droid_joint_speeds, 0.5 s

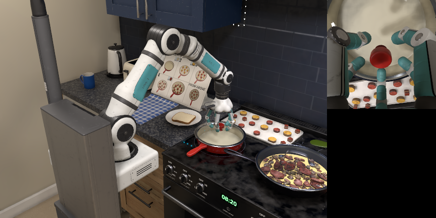R joints 6 34 95 0 51 -25, 625 -55 95, 0 0 -100, 94 33 0, 62, tips 0 -39 147, 37 -12 147, 23 31 147, -23 31 147, -37 -12 147. Torso joints 751. Base. Camera -530 -848 872, 63 64 -44, 71 -71 -2

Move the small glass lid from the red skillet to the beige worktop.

[0.00, 0.00, 0.00, 0.00, 0.00, 0.00, 0.68, 0.000, 0.013, 0.000, -0.010, 0.003, 0.000, -0.005, -0.008, 0.000, 0.005, -0.008, 0.000, 0.010, 0.003, 0.000, 0.000, 0.000, 0.000, 0.000]
